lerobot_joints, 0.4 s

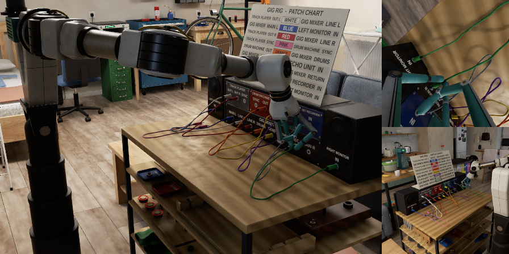R joints 87 70 -101 94 81 -55 -95, 648 -478 74, 36 8 -93, -51 85 -13, 28, tips 0 -10 176, -38 -21 122, -6 5 174. Torso joints 416. Base. Camera -212 -1421 569, 45 84 -31, 88 -48 -2
{"j1.pos": 87.4, "j2.pos": 69.6, "j3.pos": -101.1, "j4.pos": 94.4, "j5.pos": 81.5, "j6.pos": -55.2, "j7.pos": -94.6, "grip.pos": 16, "thumb_x.pos": 0.0, "thumb_y.pos": -9.7, "thumb_z.pos": 175.9, "index_x.pos": -38.1, "index_y.pos": -21.4, "index_z.pos": 122.4, "middle_x.pos": -6.2, "middle_y.pos": 5.0, "middle_z.pos": 173.7, "t1.pos": 415.7, "forward.pos": 0.0, "left.pos": 0.0, "turn_left.pos": 0.0}

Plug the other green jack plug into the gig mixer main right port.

{"j1.pos": 84.0, "j2.pos": 61.1, "j3.pos": -105.1, "j4.pos": 90.5, "j5.pos": 72.3, "j6.pos": -51.2, "j7.pos": -74.2, "grip.pos": 14, "thumb_x.pos": 0.0, "thumb_y.pos": -8.4, "thumb_z.pos": 175.8, "index_x.pos": -37.7, "index_y.pos": -21.3, "index_z.pos": 122.7, "middle_x.pos": -4.3, "middle_y.pos": 1.9, "middle_z.pos": 171.3, "t1.pos": 414.5, "forward.pos": 0.0, "left.pos": -0.1, "turn_left.pos": 0.0}
